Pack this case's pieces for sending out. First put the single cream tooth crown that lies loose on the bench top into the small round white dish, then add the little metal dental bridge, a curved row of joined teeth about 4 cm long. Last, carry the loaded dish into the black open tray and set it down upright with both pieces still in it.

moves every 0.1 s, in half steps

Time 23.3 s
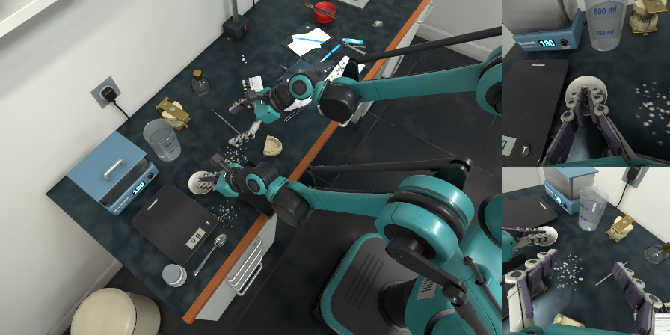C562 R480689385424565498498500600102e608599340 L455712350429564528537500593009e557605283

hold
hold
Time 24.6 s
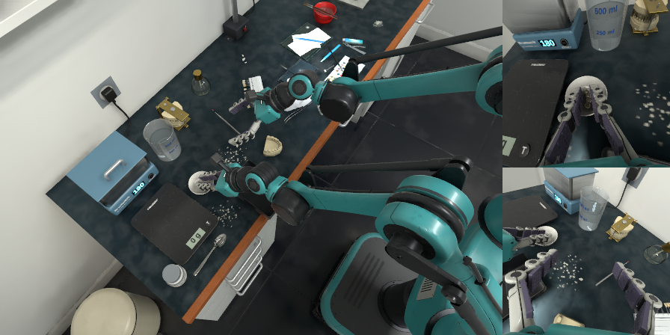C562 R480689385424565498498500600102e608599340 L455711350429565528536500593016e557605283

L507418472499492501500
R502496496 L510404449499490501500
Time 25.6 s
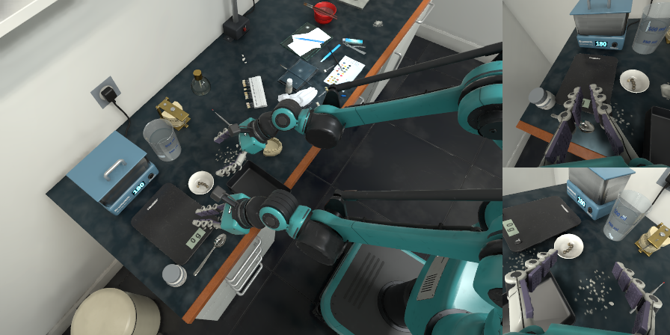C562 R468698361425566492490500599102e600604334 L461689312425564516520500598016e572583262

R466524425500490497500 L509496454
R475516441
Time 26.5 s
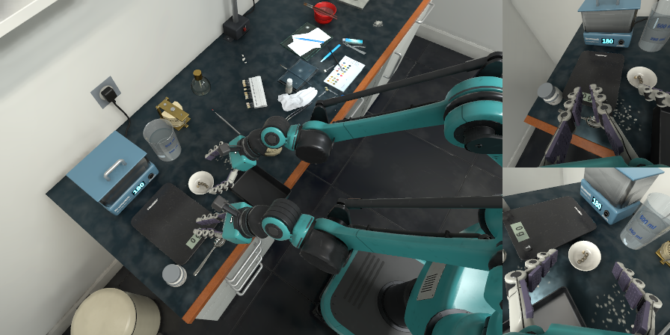C562 R462703352426567489486500599102e594610330 L462689308425564515519500598017e573582260

R463540493 L503498500500500500540
R469534493 L503496500500500500540
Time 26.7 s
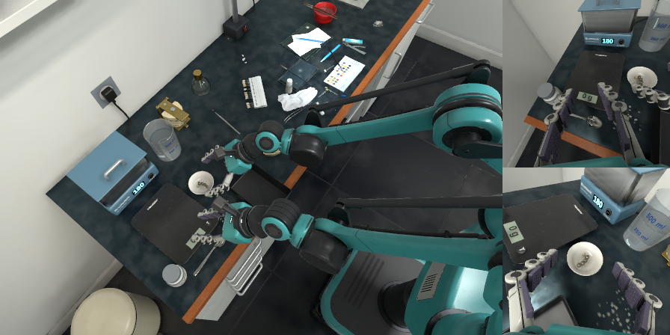C562 R459707351426567489486500599102e592614330 L462689308425564515519500598056e573582260

R475528496500498500500 L503496500500500500540
R482520498 L503496500499500501531
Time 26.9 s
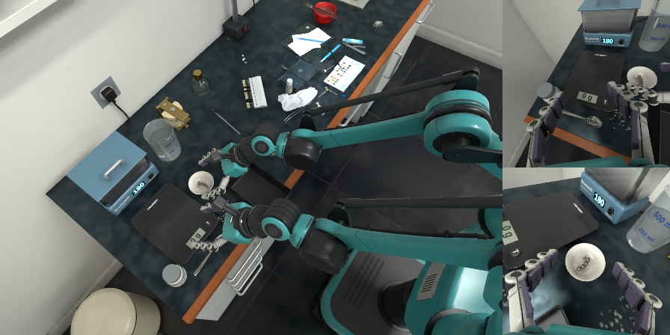C562 R456710350427567489485500599102e590617330 L462689308425564515519500598092e573582260

R487514498
hold
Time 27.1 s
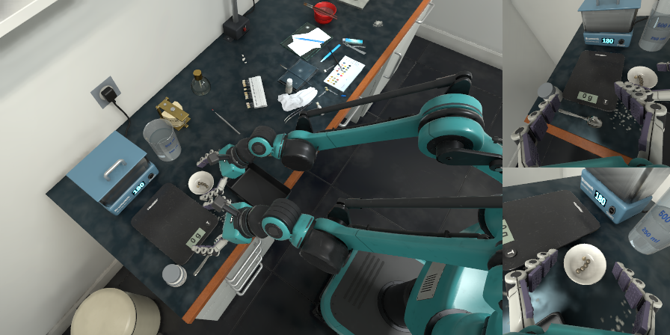C562 R454712350427567489485500599102e589620331 L462689308425564514519500598101e573582260

hold
hold
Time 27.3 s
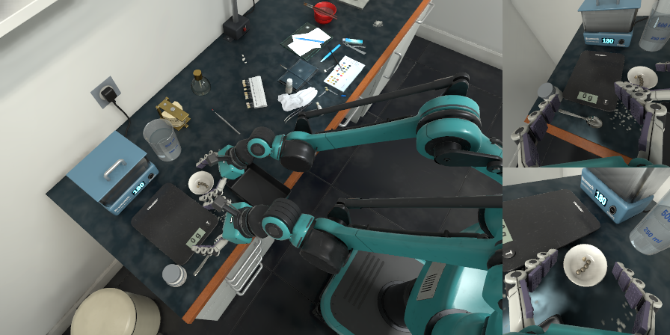C562 R454713350427567489485500599102e588620331 L462689308425564514519501598101e573582260

hold
R501496501500500500472
hold
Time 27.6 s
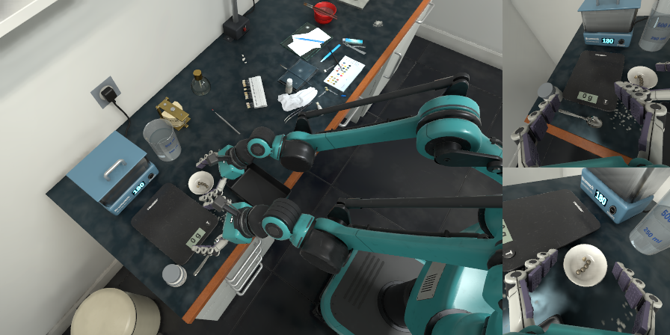C562 R454713350427567489485500599102e588620331 L462689308425564514519501598101e573582260

hold
R503496500
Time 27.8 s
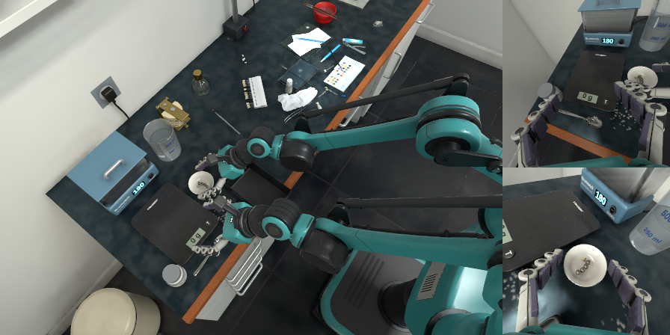C562 R454713350427567489485500599079e588620331 L462689308425564514519501598101e573582260

hold
hold
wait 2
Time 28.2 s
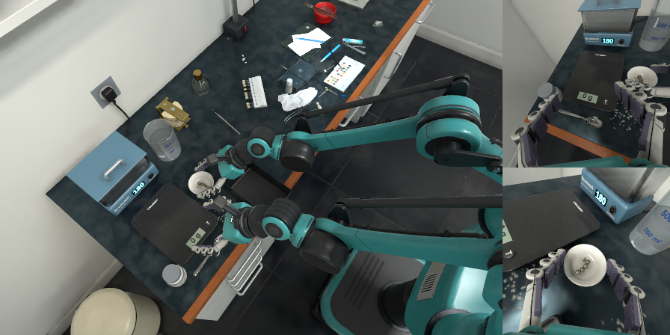C562 R454713350427567489485500599078e588620331 L462689308425564514519501598101e573582260

R503482500
R506464500500496503500
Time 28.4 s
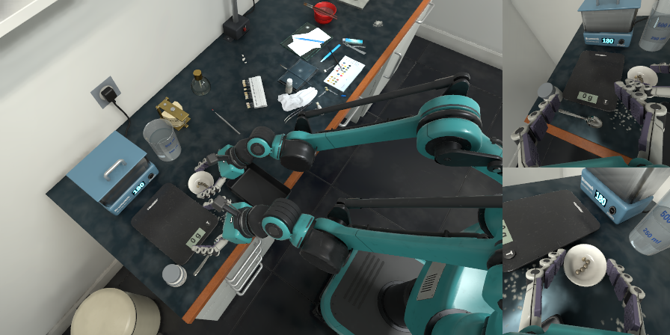C562 R454712350427567489485500599078e588620330 L462690308425564514519501598101e573582260

R514442498500492503500
R528426495500488500500
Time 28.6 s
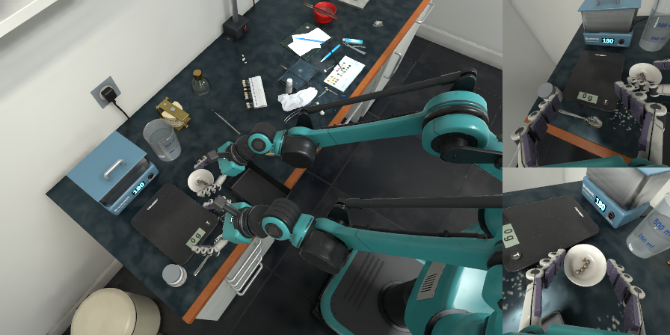C562 R455708350427567488483500599078e590617331 L462690308425564514519501598101e573582260

R556422489500486500500
R581430484500484500500
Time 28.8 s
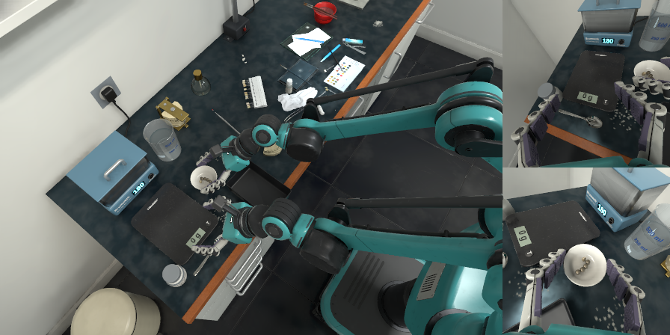C562 R460700349427567484478500598078e593612330 L462690308425564514519501598101e573582260

R601450479499482501500
R614472478500482500500
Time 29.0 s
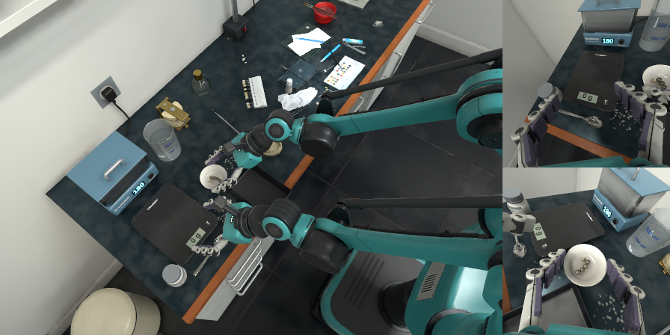C562 R469696347428567480473499596078e598604330 L462689308425564514519501598101e573582260

R620490478500482500500
R620498478499482499500
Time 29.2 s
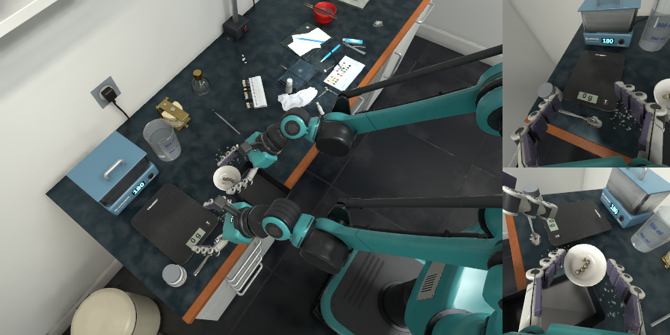C562 R479696345429566477468499595078e603599330 L462689308425564514519501598101e573582260

R611504478499482499500
R601508482499484499500
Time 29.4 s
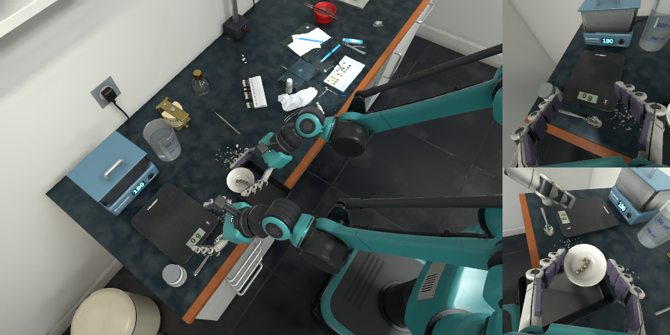C562 R488696344430566473464499593078e608595330 L462689308425564514519501598101e573582260

R581510484500486500500
R561508489500490500500
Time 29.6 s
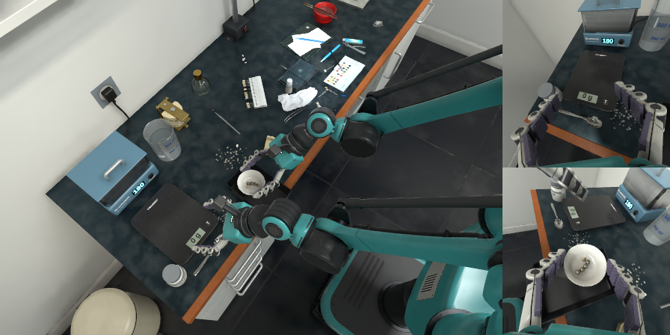C562 R495697342431566471460499592078e610592330 L462689308425564514519501598101e573582260

R536506494
hold
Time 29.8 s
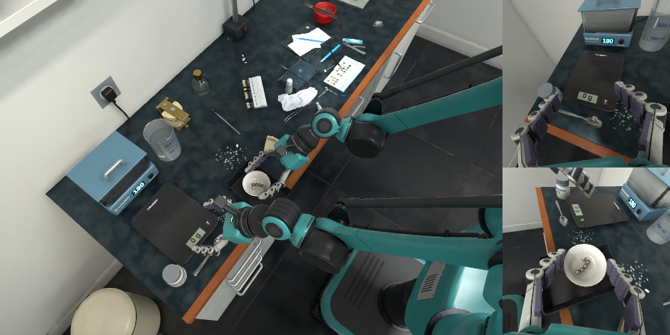C562 R498698342432566470459499591078e611591330 L462689308425564514519501598101e573582260

R506498497
hold
hold
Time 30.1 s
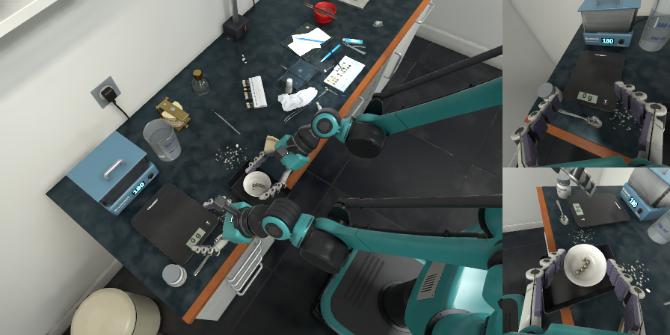C562 R498698342432567469459500591078e612591330 L462689308425564514519501598101e573582260

R503514500500492500500
R501532499500484500500
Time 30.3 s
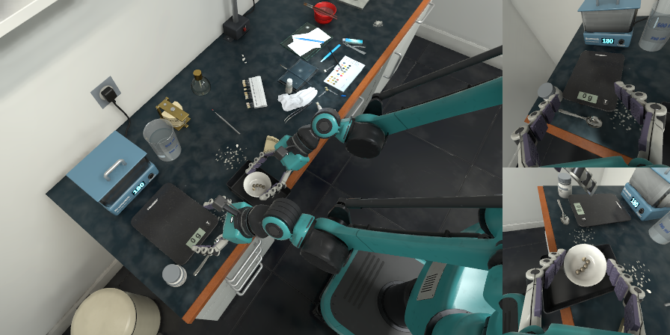C562 R498700342433567468457499590078e611592331 L462689308425564514519501598101e573582260

R500546500499482499500
R500548500499484499500
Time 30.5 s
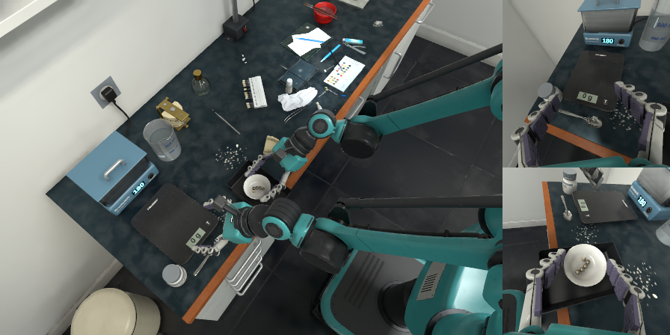C562 R498703342434567465453500588078e608595333 L462689308425564514519501598101e573582260

R501542501
R503534500
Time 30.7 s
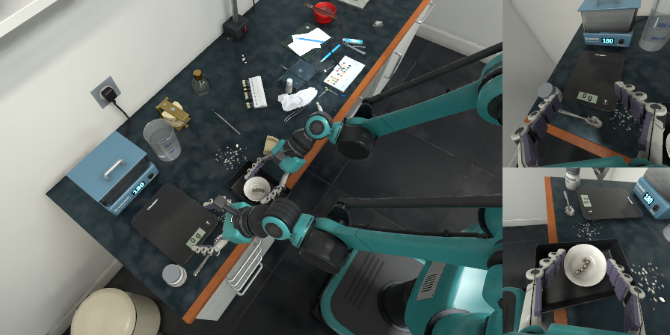C562 R497708342436567462449500586078e606598335 L462689308425564514519501598101e573582260

R503526500
R501518499
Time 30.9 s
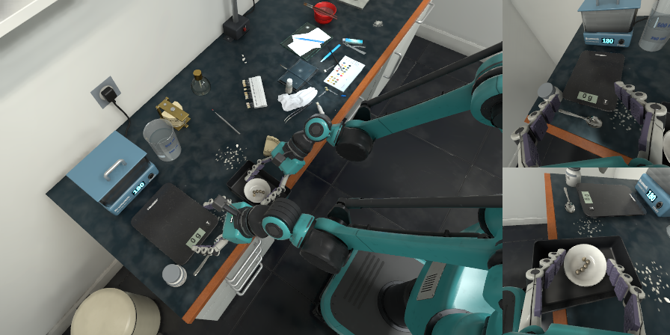C562 R498711342436567462449500586078e604600335 L462689308425564514519501598101e573582260

hold
R500502500
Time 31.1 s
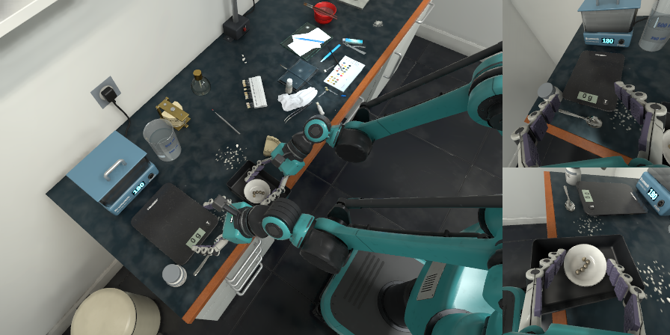C562 R497711342436567462449500586078e604601336 L462689308425564514519501598101e573582260

hold
hold
hold
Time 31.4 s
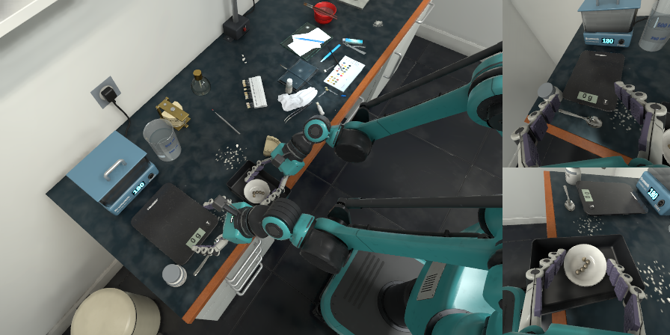C562 R497712342436567462449500586078e603601336 L462689308425564514519501598101e573582260

R503496500500500500510
hold
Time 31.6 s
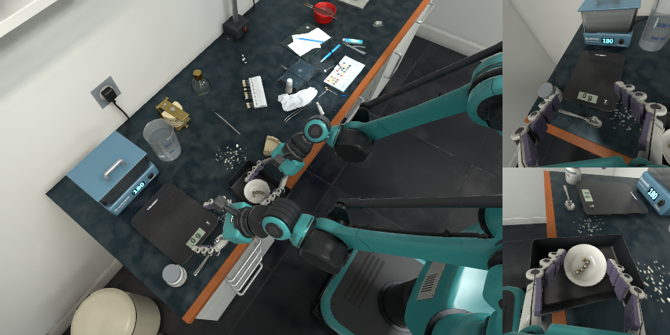C562 R497712342436567462449500586079e603601336 L462689308425564514519501598101e573582260

hold
hold
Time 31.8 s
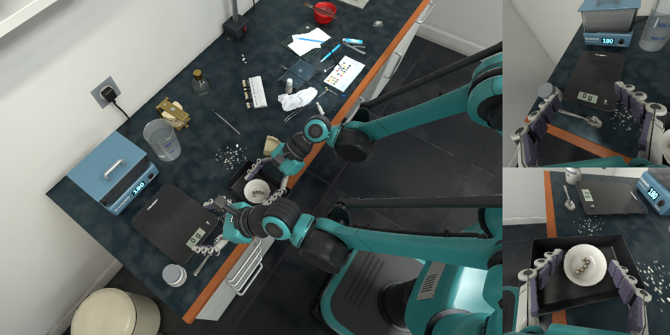C562 R497712342436567462449500586088e604601336 L462689308425564514519501598101e573582260

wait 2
R504482502
R510464505
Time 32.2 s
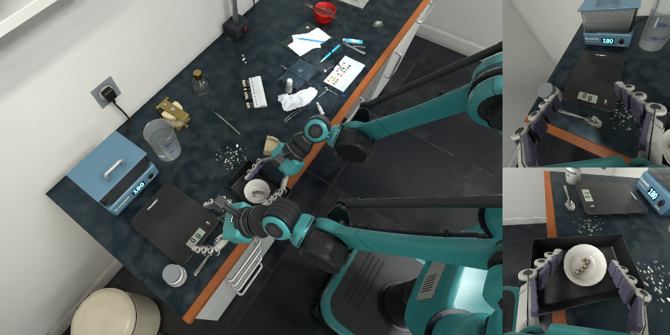C562 R497711342436567462449500586088e604601335 L462689308425564514519501598101e573582260

R517436509
R525416512
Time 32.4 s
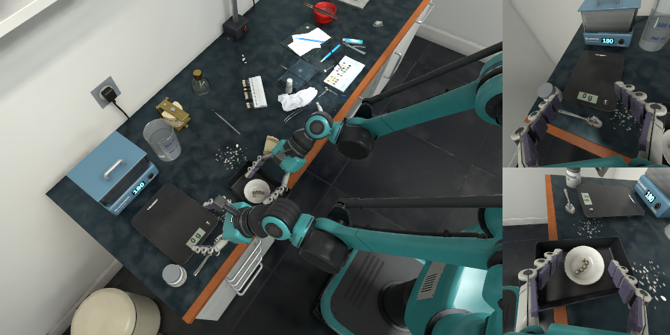C562 R498707343436567462449500586088e606598335 L462689308425564514519501598101e573582260

R533404518
R542402521
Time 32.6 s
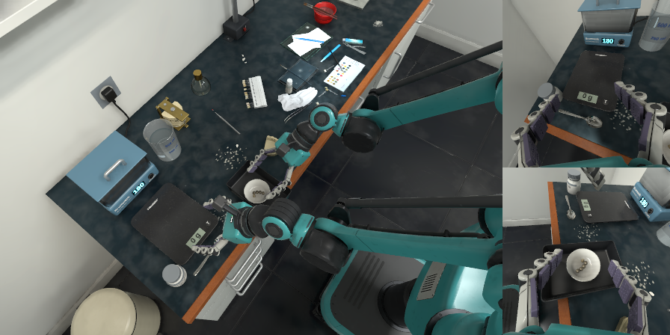C562 R501699344436567462449500586088e611593333 L462689308425564514519501598101e573582260

R544412524
R542424521
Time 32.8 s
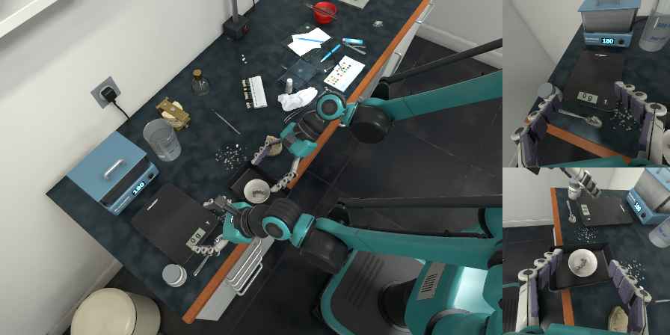C562 R505691346436567462449500586088e617588332 L462689308425564514519501598101e573582260

R533442518
R525458515
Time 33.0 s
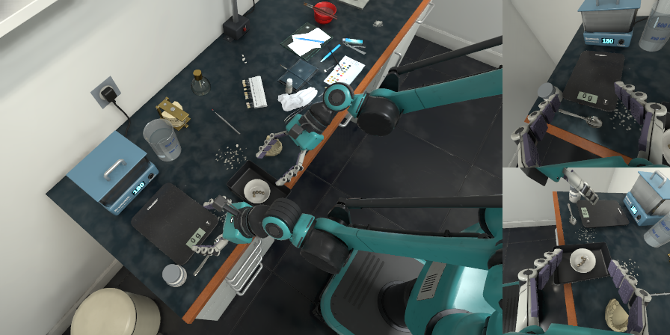C562 R508686348436567462449500586088e622585331 L462689308425564514519501598101e573582260

R515474508
hold
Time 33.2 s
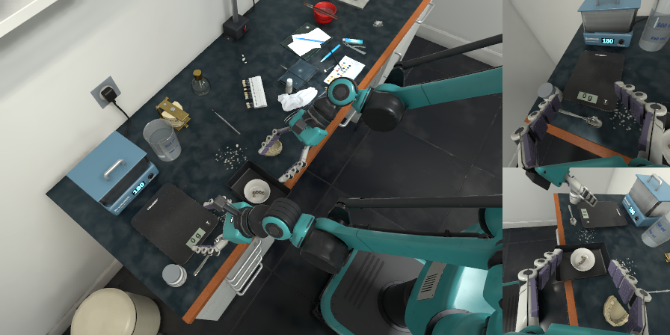C562 R509683349436567462449500586088e623584331 L462689308425564514519501598101e573582260

hold
hold
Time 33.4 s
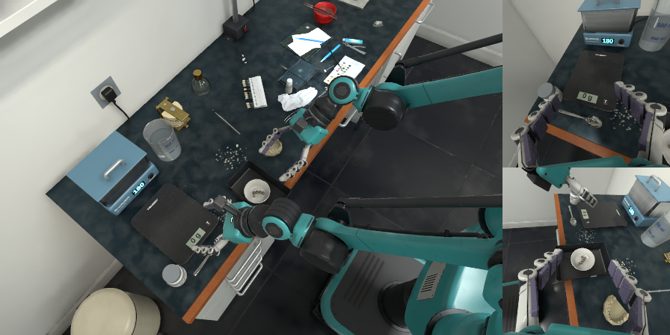C562 R509683349436567462449500586088e624583331 L462689308425564514519501598101e573582260

hold
hold
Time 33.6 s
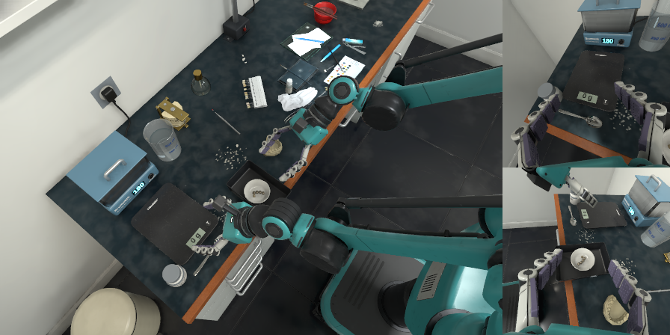C562 R509683349436567462449500586088e624583331 L462689308425564514519501598101e573582260

hold
hold
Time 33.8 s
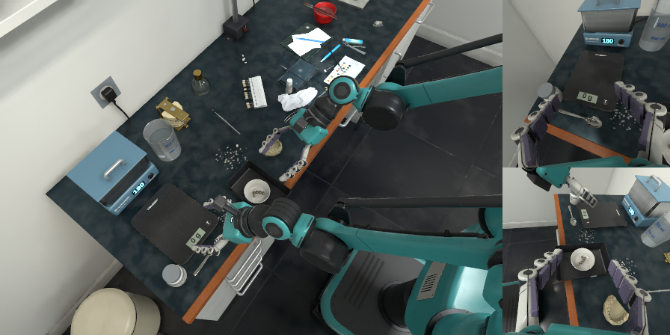C562 R509683349436567462449500586088e624583331 L462689308425564514519501598101e573582260

hold
hold
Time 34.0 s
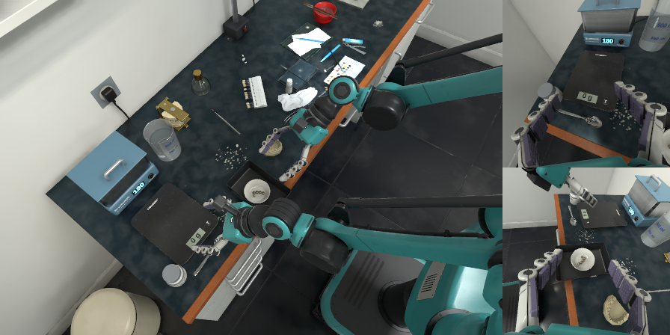C562 R509683349436567462449500586088e624583331 L462689308425564514519501598101e573582260

done
